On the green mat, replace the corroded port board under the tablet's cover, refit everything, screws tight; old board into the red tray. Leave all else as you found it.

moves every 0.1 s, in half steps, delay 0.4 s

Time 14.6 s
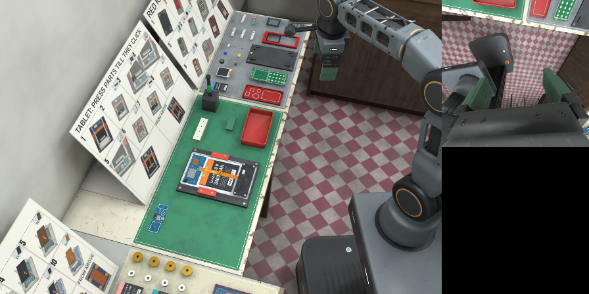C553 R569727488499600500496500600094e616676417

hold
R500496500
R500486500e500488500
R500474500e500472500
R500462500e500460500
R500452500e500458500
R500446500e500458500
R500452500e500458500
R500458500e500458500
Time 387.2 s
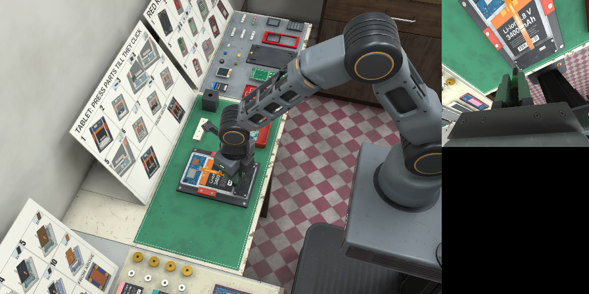C553 R509759421500600499547501588013e569649416

R501502498500382500500
R501500498500382500500
R502500500500382500500
R502500500500382500500
R502500500500382500500
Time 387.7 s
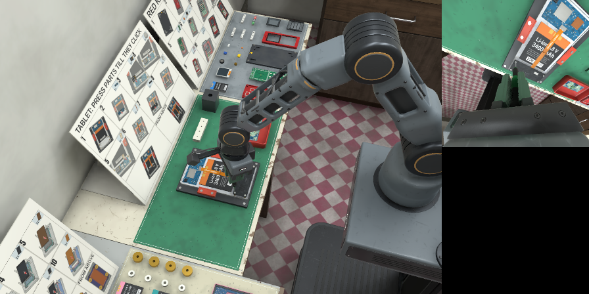C553 R509759421500600499444500583013e569649416

R502500500500388500500
R502500500500430500500
R500500500500474500500
hold
hold
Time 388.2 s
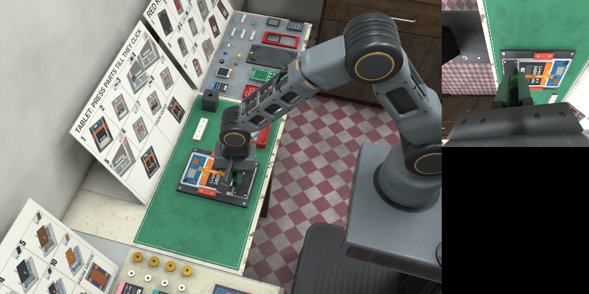C553 R510759420500600500400500491013e569649416

R500506500500500500500
R500510500500506500500
R500508500500548500500
R498504500500592502500
R498504500500614500500
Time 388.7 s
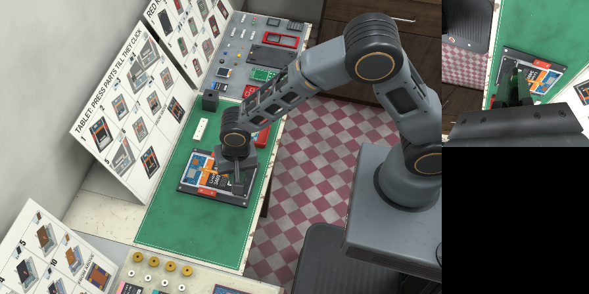C553 R510760420500600500402500479013e569649416

R498504500500620500500
R498504500500620500500
R498504500500620500500
R499504502498620500500
R499504502499616502500
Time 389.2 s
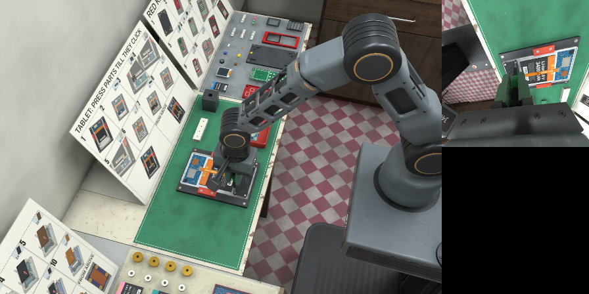C553 R509760421500600500415500552013e568649416

R500504500500588502500
R500504500500560500500
R500504500498544500500
R500504500498540500500
R500504500500540500500
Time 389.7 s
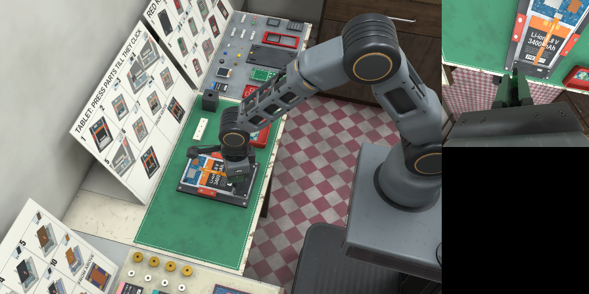C553 R509760421500600500497500600013e568650416

R500504500500546500500
R500504500500572500500
R500504502498602500500
R500504502498616500500
R502504501500620502500
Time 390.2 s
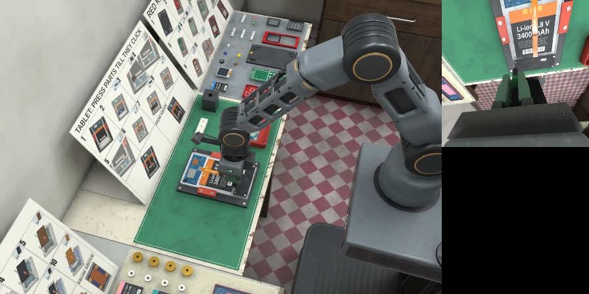C553 R509760421500600500536500593013e568650416

R502504500500620500500
R502504500500620500500
R502504500500620500500
R502504500500620500500
R502504500500620500500
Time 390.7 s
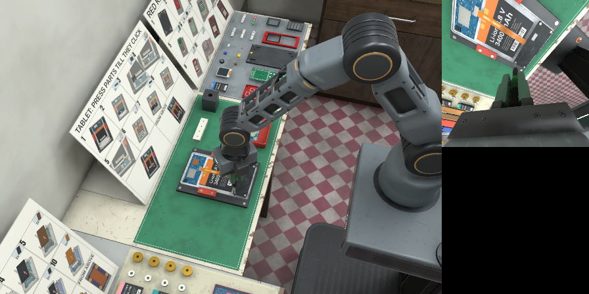C553 R509760421500600500598500520013e568649416

R501504498500622500500
R501504498500622502500
R501504498500612502500
R500498498498572500500
R500492500498520500500
